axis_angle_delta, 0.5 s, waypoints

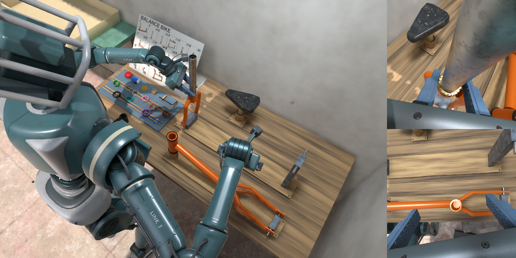R 325 -439 307, 41 7 -91, 18 -98 0, 110. L 510 -98 257, 27 -65 -71, -92 -39 0, 38. Base. Camera -114 -582 1106, 45 35 -82, 61 -79 0

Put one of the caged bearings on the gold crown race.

right position: 0.2 -0.1 -3.1; rotation: 0.91 -0.39 0.09 0.5; gripper: 6.7
left position: 0.0 0.0 0.0; rotation: -0.24 0.41 0.88 0.4; gripper: 4.9
base: 0.0 0.0 0.0
